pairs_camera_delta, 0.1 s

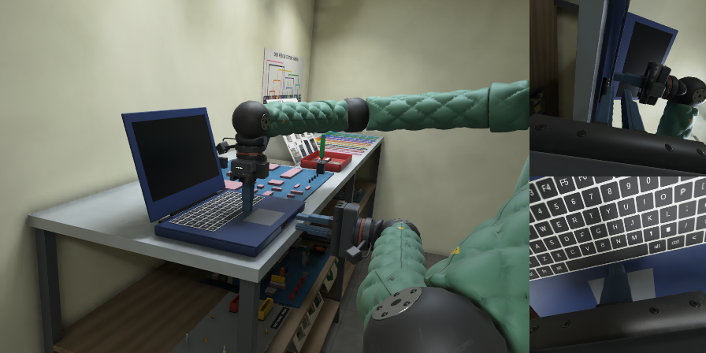R -42 73 965, -5 97 24, 37 -20 91, 0. L 83 102 899, -93 -14 35, 6 -97 -23, 13. Base. Camera 343, 6 -97 -23

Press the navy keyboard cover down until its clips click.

R: position x=+0 y=+7 z=+2 | L: position x=+0 y=+0 z=+0 | base forward=+0 left=+0 turn_left=+0.0
